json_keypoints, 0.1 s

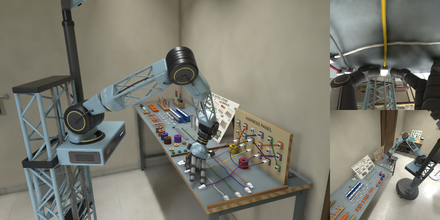R 525 178 7, -39 -18 -90, 31 -95 5, 23, tips 0 -24 158, 30 124 158, 0 22 160, -30 125 156. Base. Camera 555 -997 719, -12 95 -29, 99 11 -4
{"arm": {"points": [572.1, 199.5, 115.2, 518.8, 198.5, 5.5, 532.2, 157.5, 7.9], "thumb": [0.0, -24.3, 157.6], "index": [30.3, 123.8, 157.8], "middle": [0.0, 22.2, 160.1], "ring": [-30.3, 124.7, 156.4]}, "base": [0.0, 0.0, 0.000]}

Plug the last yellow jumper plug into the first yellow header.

{"arm": {"points": [571.0, 199.7, 110.1, 517.9, 198.8, 0.4, 531.4, 157.8, 2.7], "thumb": [0.0, -24.0, 158.2], "index": [30.3, 126.1, 155.8], "middle": [0.0, 22.2, 160.5], "ring": [-30.3, 124.6, 156.5]}, "base": [0.1, 0.0, 0.000]}
